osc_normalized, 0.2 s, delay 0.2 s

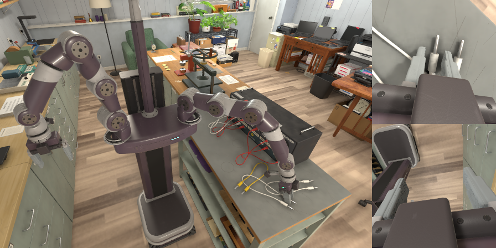R 150 -435 303, 0 0 -100, 0 -100 0, 94. L 544 515 16, 32 15 -94, 44 -90 1, 30. Base. Camera 831 -154 889, -73 30 -62, 39 92 0

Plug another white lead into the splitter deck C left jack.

[0.002, 0.000, 0.000, 0.000, 0.000, 0.000, -1.00, -0.022, -0.016, 0.000, 0.000, 0.000, 0.000, 0.37, 0.000, 0.000, 0.000]
